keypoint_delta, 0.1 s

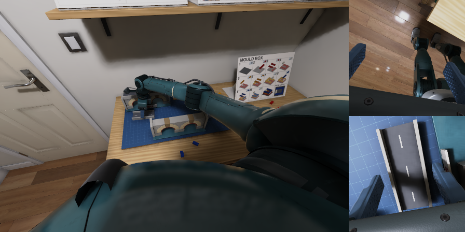R -195 531 481, -20 98 -3, -13 0 99, 69. L -390 216 31, 0 100 0, 90 0 44, 110. Base. Head -26 50. Camera 1408, 0 77 64, 100 0 0

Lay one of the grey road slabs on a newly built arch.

R499515500 B500500500 E500499
